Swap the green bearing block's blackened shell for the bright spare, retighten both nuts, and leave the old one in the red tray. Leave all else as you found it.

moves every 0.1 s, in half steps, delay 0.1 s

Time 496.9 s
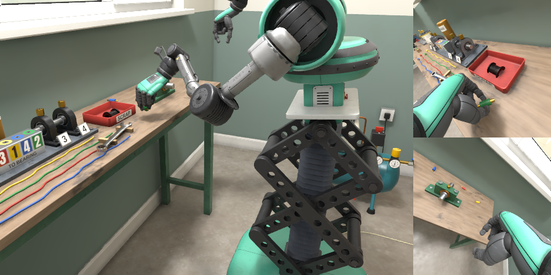C524 R515546621505600499415505552017t515524625i515569625m506544575r490540567l479539560e618503624 L444597543485597521581500559002t515466624i516441626m507456567r490458559l479459553e501570469

L540506580500522500500e508490543
L536510571500518500500e507490536
L528514557502514501500m500500501r500500501l500500501
L517518535502510501500
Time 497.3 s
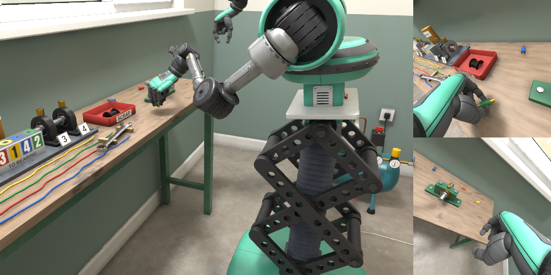C524 R515546621505600499415505552017t515524625i515569625m506544575r490540567l479539560e618503624 L452599559488597523588500547002t515466624i516441626m507456567r490458559l479459554e503568478

L507520516
L503518504
L500512500
L500508500
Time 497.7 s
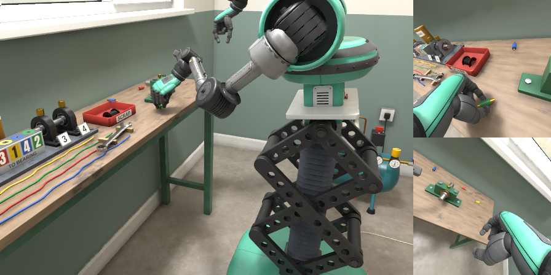C524 R515546621505600498415505552017t515524625i515569625m506544575r490540567l479539560e618504624 L454603563488596523590500544002t515466624i516441626m507456567r490458560l478459554e505569481

hold
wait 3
Lt500497499i500503499
Lt500499500i500501500
Lt500501500i500499500
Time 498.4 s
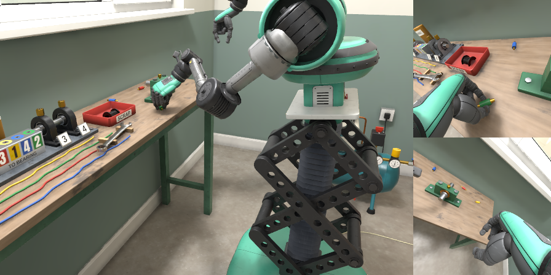C524 R515546621505600498415505552017t515524625i515569625m506544575r490540567l479539560e618503624 L454603563488596524590500544003t515466624i516440626m507456568r490458560l478459554e505569481

Lt500502500i500498500
Lt500502500i500498500
Lt500503500i499497500
Lt500502500i499497500m500500502r500500502l500500502
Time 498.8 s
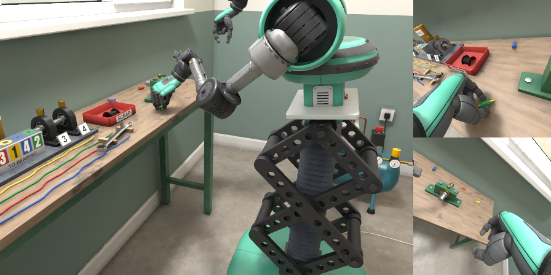C524 R515546621505600498415505552017t515524625i515569625m506544575r490540567l479539560e618503624 L454603563488596524590500544006t515468624i516438626m507456568r490458560l478459554e505569481

Lm500501503r500502503
Lm500501504r500502503
Lr500501503l500500502
Lm500500502
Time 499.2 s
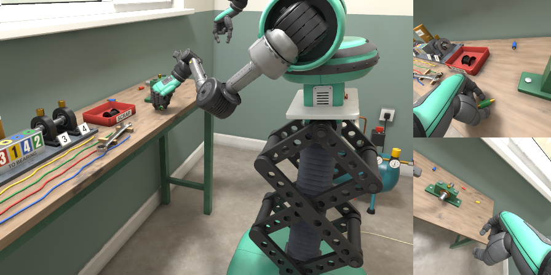C524 R515546621505600498415505552017t515524625i515569625m506544575r490540567l479539560e618504624 L454603563488596524590500544009t515470624i515436626m507457571r490460563l478459556e505569481

Lm500499502r500500502
Ll501501502
Lm499499502
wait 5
L500498500
L500494500
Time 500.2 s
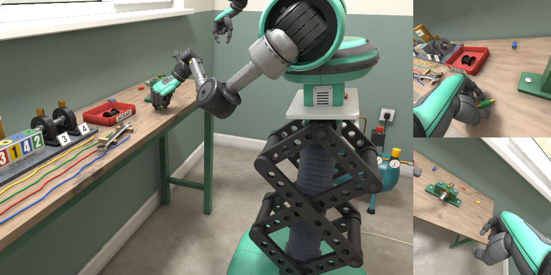C524 R515546621505600498415505552017t515524625i515569625m506544575r490540567l479539560e618504624 L454603563488596524590500544009t515470624i515435626m506456574r490460566l479461559e505569481

L500488500
L501482498
L501476498
L500468500e486486501
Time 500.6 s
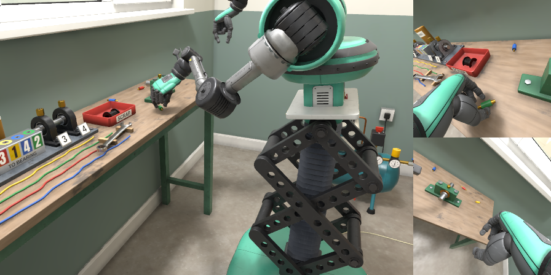C524 R515546621505600498415505552017t515524625i515569625m506544575r490540567l479539560e618504624 L454601563488596524590500544009t515470624i515435626m506456574r490460566l479461559e505569481

L500458500e475476500
L500456500e476476498
L500458500
L499470497
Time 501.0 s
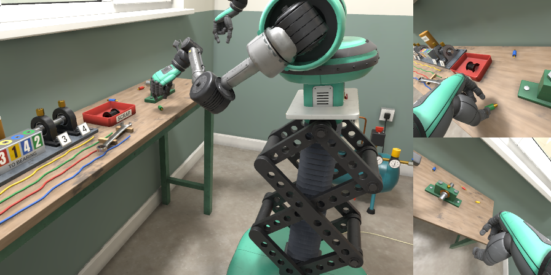C524 R515546621505600498415505552017t515524625i515569625m506544575r490540567l479539560e618504624 L454592563488596524590500544009t515470624i515435626m506456574r490460566l479461559e501565481

hold
hold
L500500500
hold
L503494499t500505500i500496499
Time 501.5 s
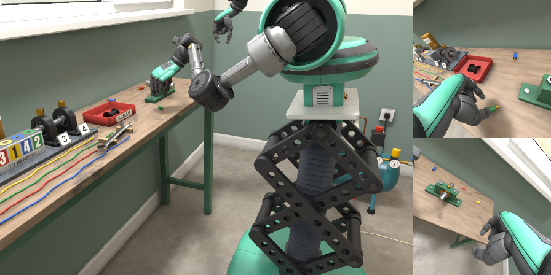C524 R515546621505600498415505552017t515524625i515569625m506544575r490540567l479539560e618504624 L454590563488596524590500544009t515470624i515435626m506456574r490460566l479461559e500564481

L507488499t500511500i500490499
L513476493500502500500t500515500i500485500
L519464486497504501500t501516500i500484500
L525456472495508502500
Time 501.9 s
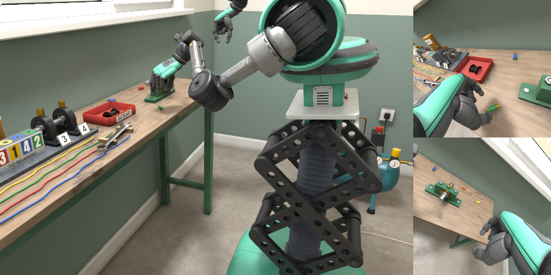C524 R515546621505600498415505552017t515524625i515569625m506544575r490540567l479539560e618504624 L456586562488596524590500544028t515483624i515423625m506456575r490460566l479461559e500564481

L527452460491514504500t500506500
L526456446487522507500
L524460436484526507500e475496438
L523464430483528509500e474492433
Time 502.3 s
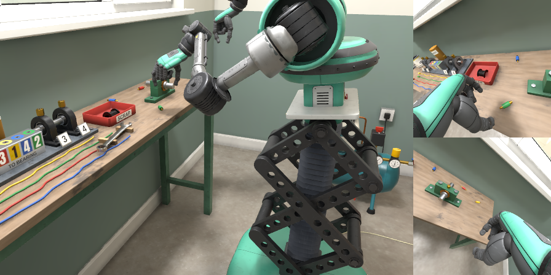C524 R515546621505600498415505552017t515524625i515569625m506544575r490540567l479539560e618504624 L462576550487598517595508530040t515491624i515416625m506456575r490460566l479461559e496564471

L520464431483530509500e462472424
L521466429482530508500e456454418
L521464429482530508500e464452418
L521468434482528508500e479466427
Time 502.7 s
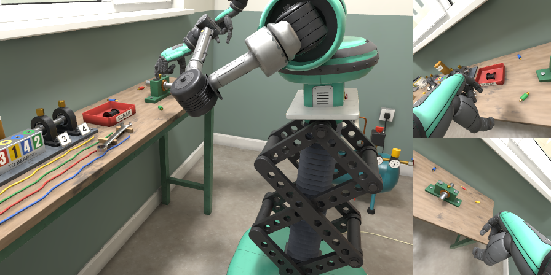C524 R515546621505600498415505552017t515524625i515569625m506544575r490540567l479539560e618504624 L465569537483598509598516510040t515491624i515416625m506456575r490460566l479461559e490559458

L518472439484526507500e490476437
L515476453488520505500
L509484468492512502500
L504492484495506502500
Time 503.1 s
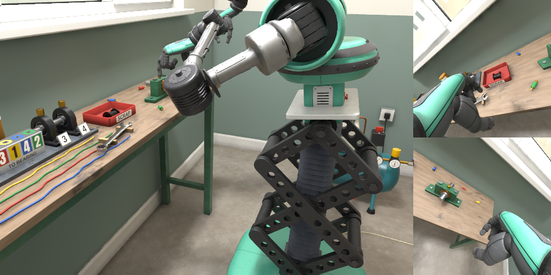C524 R515546621505600498415505552017t515524625i515569625m506544575r490540567l479539560e618504624 L469564526480598503598521492040t515491624i515416625m506456575r490460566l479461559e487553445

hold
L501498498
hold
hold
